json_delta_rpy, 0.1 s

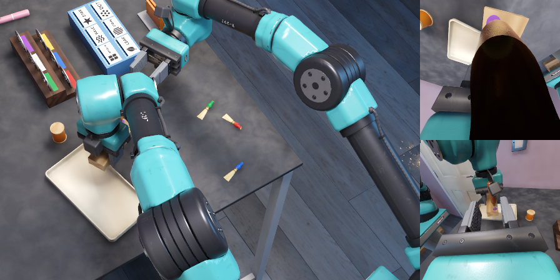R 741 -59 208, -24 97 3, 97 24 1, 39. L 694 94 124, 0 1 -100, -96 -27 0, 40. Camera 43 488 1367, 36 -39 -85, -70 -72 4

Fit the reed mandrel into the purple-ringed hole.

{"right": {"position": {"x": -0.1, "y": -2.0, "z": 0.9}}, "left": {"position": {"x": -1.8, "y": 4.5, "z": -4.2}, "rotation": {"roll": 0.1, "pitch": 0.0, "yaw": 4.2}, "grip": 0.01}}
